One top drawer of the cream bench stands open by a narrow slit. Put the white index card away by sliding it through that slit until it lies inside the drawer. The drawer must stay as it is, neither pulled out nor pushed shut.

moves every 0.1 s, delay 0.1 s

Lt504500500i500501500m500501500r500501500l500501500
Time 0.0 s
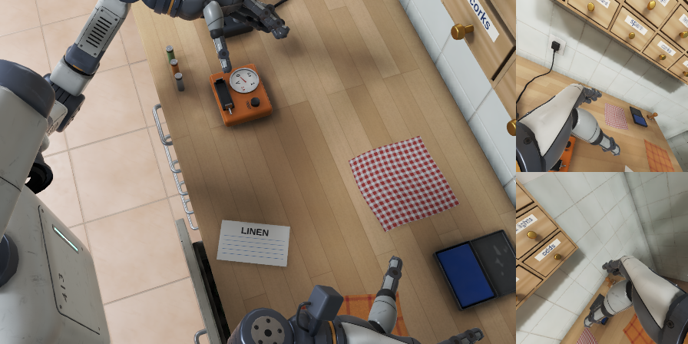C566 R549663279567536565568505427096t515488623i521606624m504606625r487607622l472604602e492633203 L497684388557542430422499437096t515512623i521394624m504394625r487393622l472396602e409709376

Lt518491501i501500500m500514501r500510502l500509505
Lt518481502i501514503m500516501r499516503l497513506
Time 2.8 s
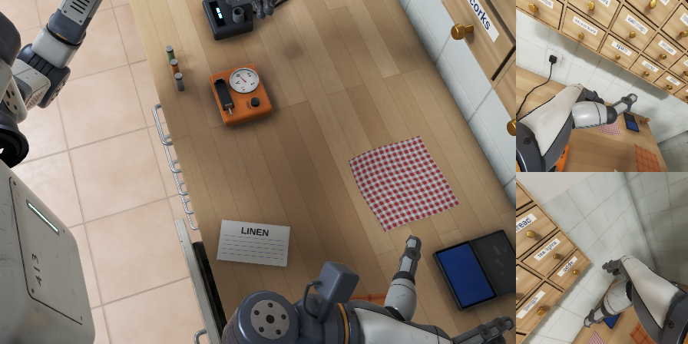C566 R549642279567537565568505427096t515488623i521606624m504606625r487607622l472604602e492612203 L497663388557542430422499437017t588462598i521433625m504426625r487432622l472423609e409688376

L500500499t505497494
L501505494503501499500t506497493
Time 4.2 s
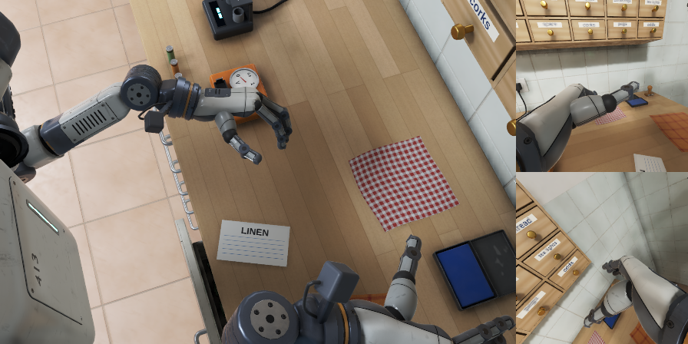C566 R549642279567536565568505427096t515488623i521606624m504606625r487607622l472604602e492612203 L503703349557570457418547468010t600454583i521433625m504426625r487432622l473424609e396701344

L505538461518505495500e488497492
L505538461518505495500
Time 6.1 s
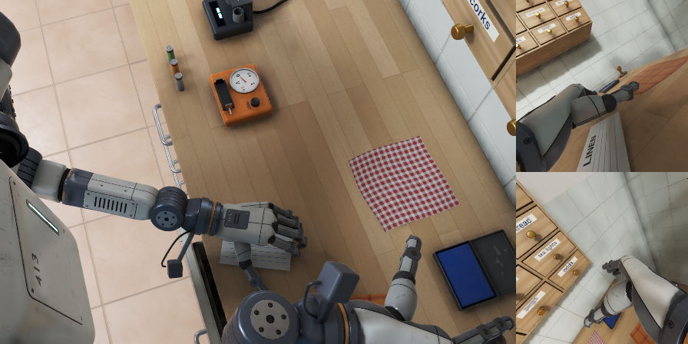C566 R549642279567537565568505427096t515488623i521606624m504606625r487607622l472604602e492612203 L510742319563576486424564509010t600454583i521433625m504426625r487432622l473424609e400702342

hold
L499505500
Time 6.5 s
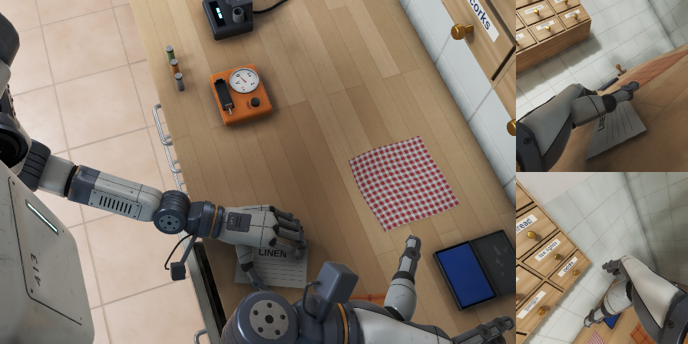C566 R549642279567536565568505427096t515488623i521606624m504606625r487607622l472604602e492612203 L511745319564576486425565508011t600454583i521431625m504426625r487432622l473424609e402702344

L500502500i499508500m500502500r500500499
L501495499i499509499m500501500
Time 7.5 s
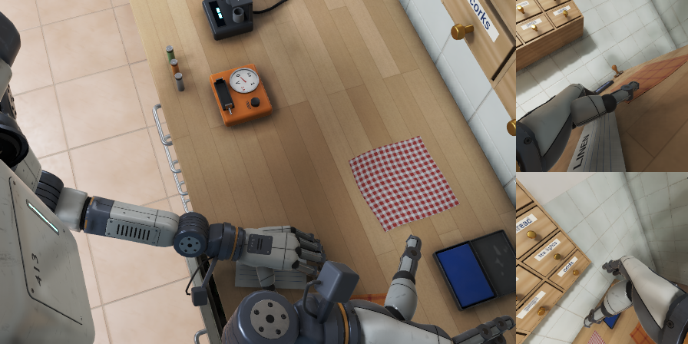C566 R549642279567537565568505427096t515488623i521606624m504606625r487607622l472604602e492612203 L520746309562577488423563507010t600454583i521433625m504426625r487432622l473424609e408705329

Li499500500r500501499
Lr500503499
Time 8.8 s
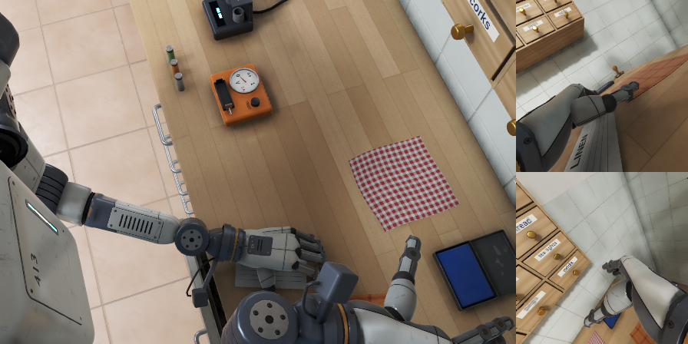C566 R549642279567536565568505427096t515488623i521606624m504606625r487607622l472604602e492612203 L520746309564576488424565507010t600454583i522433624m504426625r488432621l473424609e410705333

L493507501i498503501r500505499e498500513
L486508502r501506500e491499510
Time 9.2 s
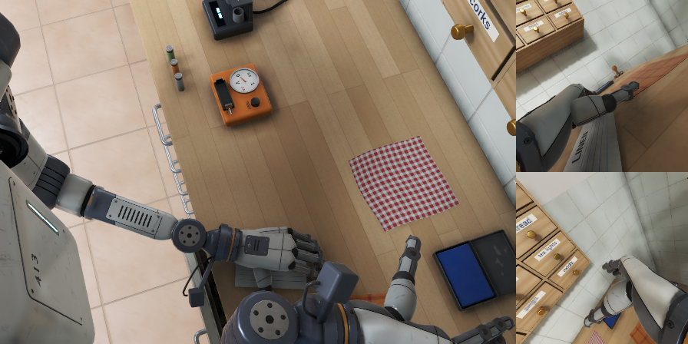C566 R549642279567537565568505427096t515488623i521606624m504606625r487607622l472604602e491612203 L518746309564576488424565507011t600454583i520430626m504426625r487430622l473424609e409704338

L470507503500494502500i502511497r502510499e474495500
L469507503500494502500i502509498r501513497
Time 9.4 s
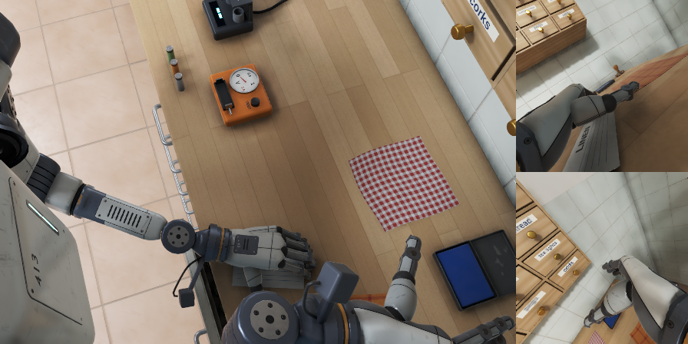C566 R549642279567536565568505427096t515488623i521606624m504606625r487607622l472604602e491612203 L513746310564576490424565505011t600454583i520430627m504426625r488429623l473424609e404704338

L469507502499494503500i501507498r500513496
L468508502499494503500i500506498r499510496
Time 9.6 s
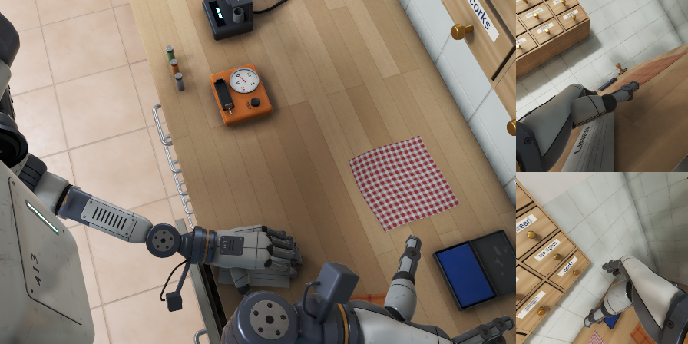C566 R549642279567536565568505427096t515488623i521606624m504606625r487607622l472604602e492612203 L507745311565576493424565502010t600454583i522432626m504426625r489431623l473424609e399703339

L472508501499495502500i498504498r498509497
L477508501499496502500i496503498r498508497
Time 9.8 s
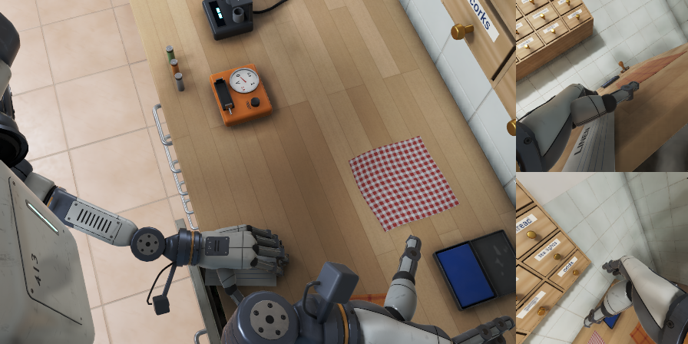C566 R549642279567536565568505427096t515488623i521606624m504606625r487607622l472604602e492612203 L501745311565576496424565498010t600454583i523433626m504426625r488431623l473424609e393701338

L487501501i496504498r498509497
L495492501i497505498r500510496e490497494
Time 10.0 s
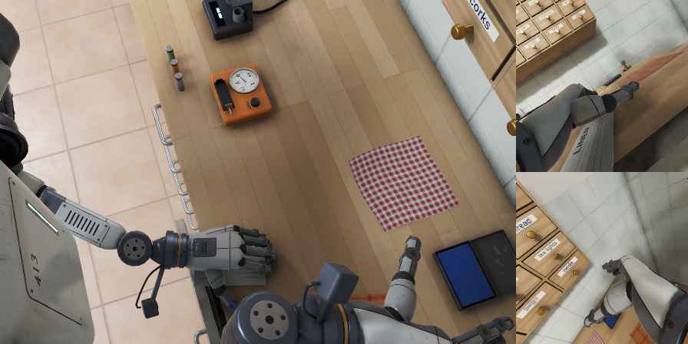C566 R549642279567536565568505427096t515488623i521606624m504606625r487607622l472604602e492612203 L497746312565576498424565496010t600454583i521432625m504426625r486430622l473424609e390700339

L498479500501498501500r502509496e488495488
L495467499504496498500i501499501r502501499e484493485
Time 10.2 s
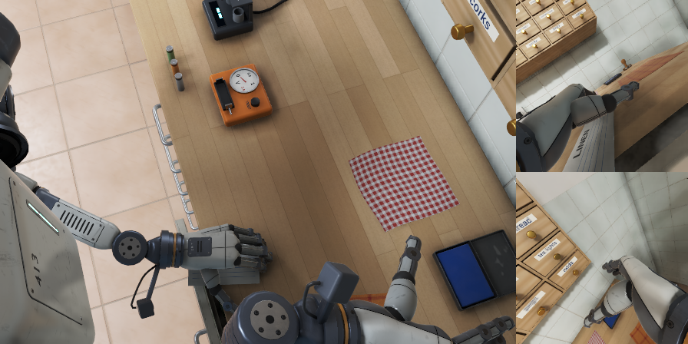C566 R549642279567537565568505427096t515488623i521606624m504606625r487607622l472604602e491612203 L495744312564577498423564495009t600454583i519436624m504426625r486436620l473425609e388699337

L481472499504496496500i503497502r501495502e478489499
L465481500503497495500r500494503e474484517
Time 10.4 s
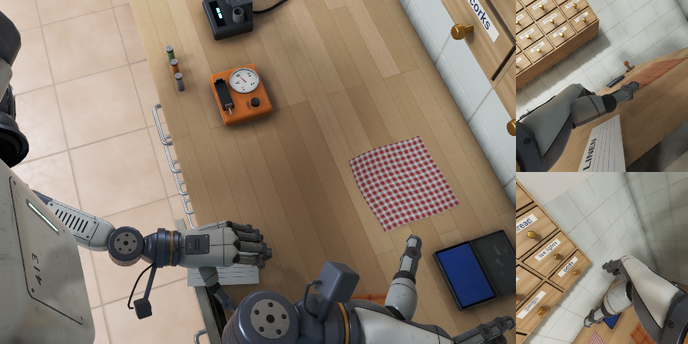C566 R549642279567536565568505427096t515488623i521606624m504606625r487607622l472604602e491612203 L494738312565576502424565495008t600454583i518436624m504426625r487439618l473424609e385698334

L453489501501499495500i501498501r500495502e473479529
L450493501500500495500i500499500e475477532
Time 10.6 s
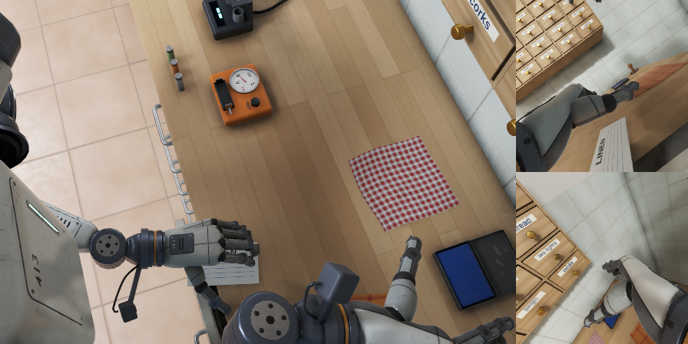C566 R549642279567536565568505427096t515488623i521606624m504606625r487607622l472604602e491612203 L488733312567574505426567495010t600454583i521434625m504426625r488435621l473424609e379695337

L454495500500500496500e481479527
L457496499500500496500e487481525
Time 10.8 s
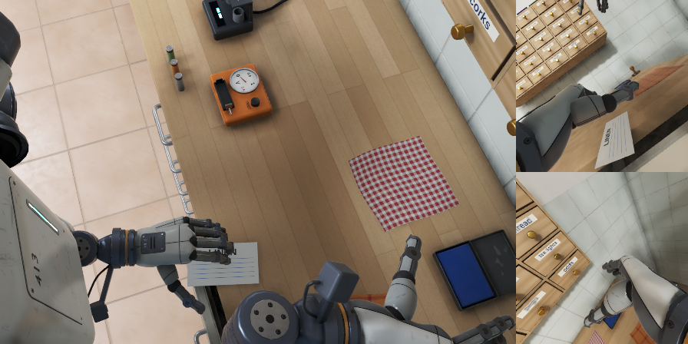C566 R549642279567536565568505427096t515488623i521606624m504606625r487607622l472604602e491612203 L477731312570572505429570495010t600454583i521433625m504426625r488433621l473424609e374690344

L466497500500500497500e492486519
L476499501500500498500e495490512
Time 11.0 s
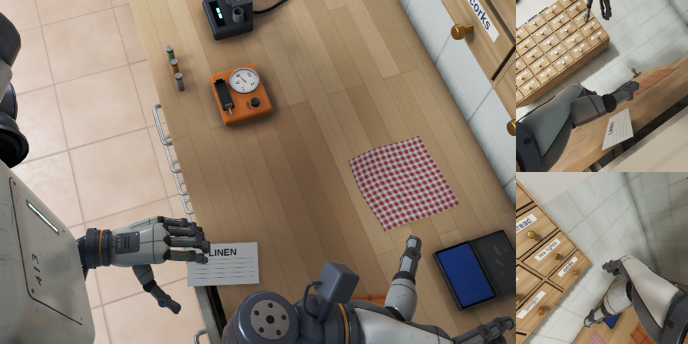C566 R549642279567536565568505427096t515488623i521606624m504606625r487607622l472604602e491612203 L468730312572570506431572496010t600454583i521433625m504426625r488432621l473424609e370685349

L487500500
hold
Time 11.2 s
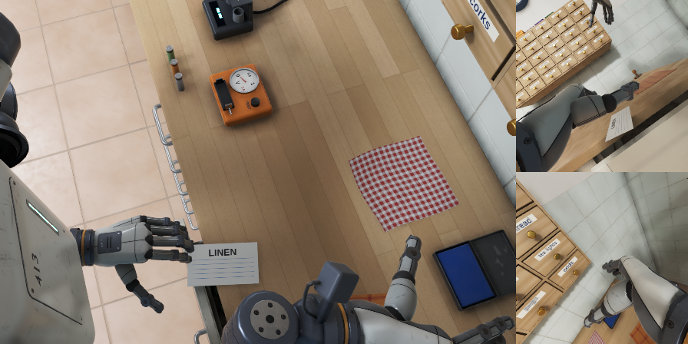C566 R549642279567536565568505427096t515488623i521606624m504606625r487607622l472604602e491612203 L462729312573568506432573496010t600454583i521433625m504426625r488432621l473424609e369683352

hold
hold
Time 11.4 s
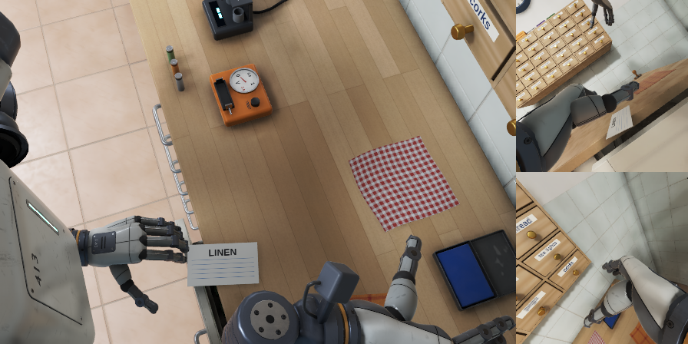C566 R549642279567536565568505427096t515488623i521606624m504606625r487607622l472604602e492612203 L461729312573568506432573496010t600454583i521433625m504426625r488432621l473424609e369682352

L499502501498502498500t491513514m500505500l500505500
L497504501497505496500t469526531l500507500
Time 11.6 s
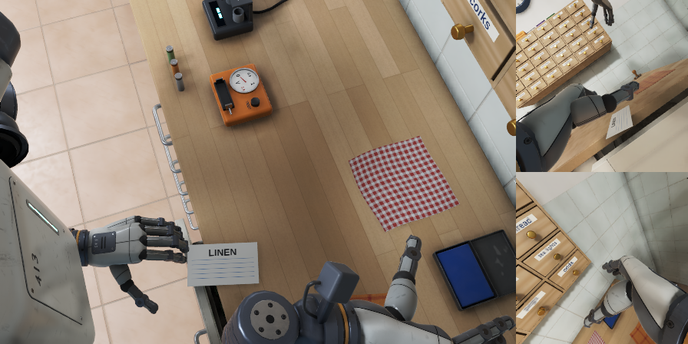C566 R549642279567536565568505427096t515488623i521606624m504606625r487607622l472604602e492612203 L461729312573568506432573496010t600454583i521433625m504426625r488432621l473424609e369683352

L496505502495508495500t441531537m500505500l500502500
L495507503493510493500t426526526m500504500
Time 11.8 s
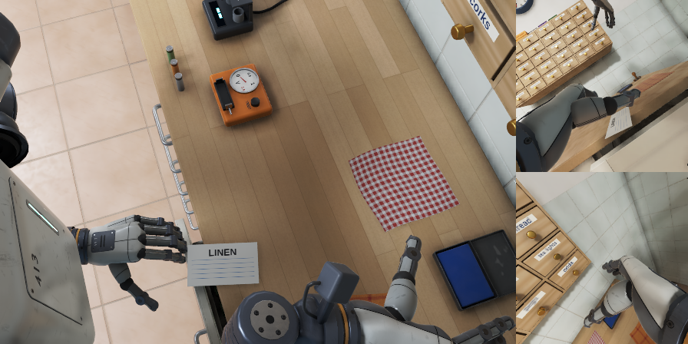C566 R549642279567537565568505427096t515488623i521606624m504606625r487607622l472604602e492612203 L461730312575566502434575496021t589467599i521433625m504430625r488432621l473428609e370683355

L495508503492512492500l500499500
L495509503492513492500t472505501m500501500
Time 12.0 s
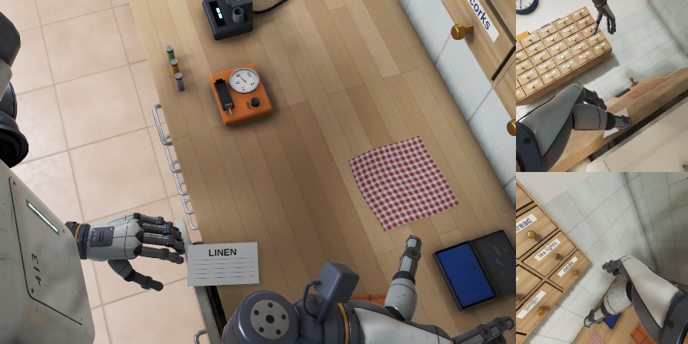C566 R549642279567537565568505427096t515488623i521606624m504606625r487607622l472604602e492612203 L460731312578562493437578497040t543487623i521433625m504432625r488432621l472428609e373683359

L495509503492513492500t492499499l501503500
L496510503492513492500t498492499
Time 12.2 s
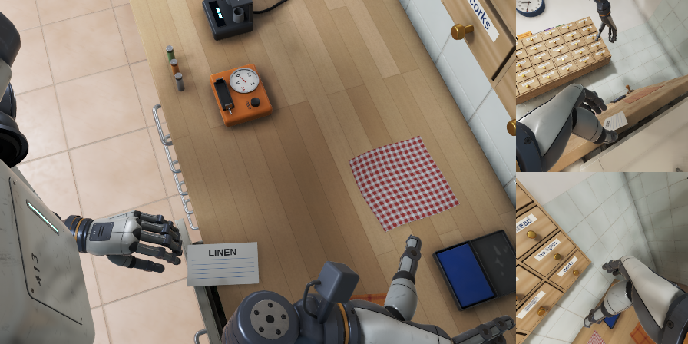C566 R549642279567537565568505427096t515488623i521606624m504606625r487607622l472604602e492612203 L459733313580557482442581498044t517492625i521433625m504433625r488432621l472428609e377683364

L497512503493511492500t500485500l500502500
L499515501495508491500t500485500
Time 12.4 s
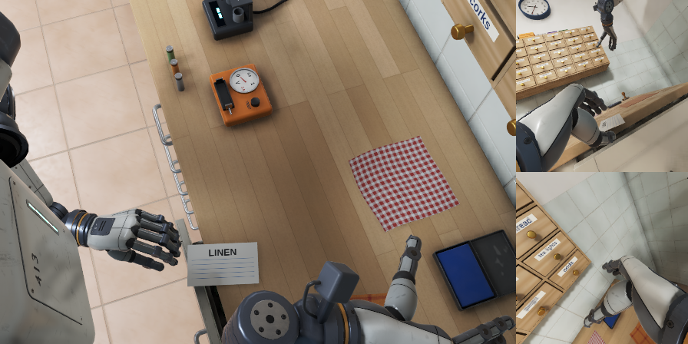C566 R549642279567537565568505427096t515488623i521606624m504606625r487607622l472604602e492612203 L458735313581550470447585499042t515489624i521433625m504433625r488432621l473430609e381685366

L502517499498504490500t500495500i500502500m500501500
L505517499500501490500t501488497i500508498m500504498
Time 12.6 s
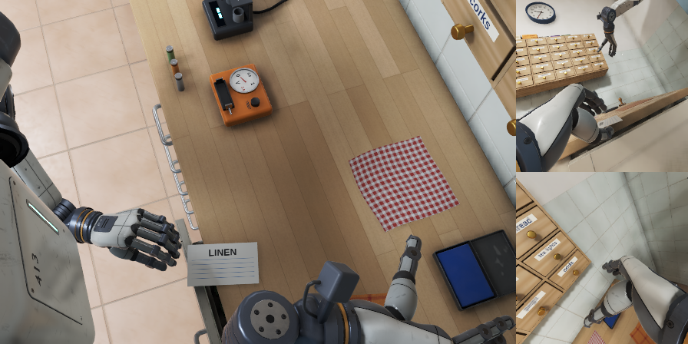C566 R549642279567537565568505427096t515488623i521606624m504606625r487607622l472604602e492612203 L458738313582543463453588498031t515479625i521433625m504433625r488432621l473430609e385688365

L509514498500500493500t500496500i500501500m500501500
L513509498500500497500t501489498i500503499m500502499
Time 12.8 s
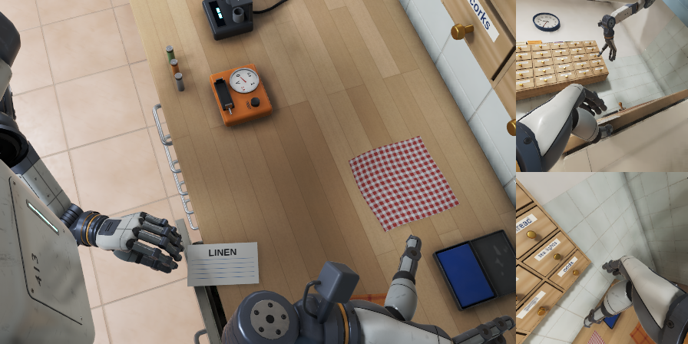C566 R549642279567537565568505427096t515488623i521606624m504606625r487607622l472604602e492612203 L459741313585536462460592498026t515476624i521436625m504434625r488432621l472430609e389692361

L514504497t500501501i500497501m500499501
L514501498t499502501i500497501m500498501
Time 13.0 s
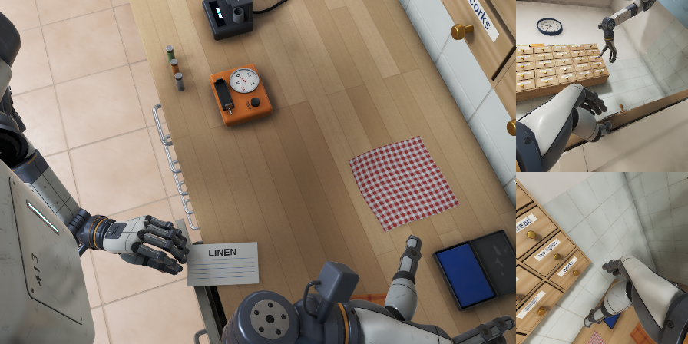C566 R549642279567537565568505427096t515488623i521606624m504606625r487607622l472604602e492612203 L461743312586534462463593498020t516471624i521436625m504435625r488432621l472430609e391695359

L514500498m500498501
L512500498
